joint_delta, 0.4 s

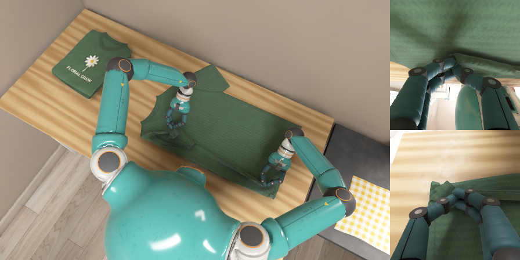R joints 81 60 -84 88 117 -102 -46, 338 -259 835, -74 -1 -67, 0 100 -1, 0, tips 0 -5 142, 12 5 145, -12 7 145. L joints 104 55 -113 89 -50 81 -51, 373 223 837, -61 0 -79, 1 -100 -1, 0, tips 0 4 141, 12 -7 145, -12 -6 144. Torso joints 453. Base. Camera -10 -95 1958, 34 18 -92, 48 -88 0

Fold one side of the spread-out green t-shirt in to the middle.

R502494501483498493490500t500519489i500485492m500482491 L494485506462504516484500t500483490i500516492m500515493 B500500500
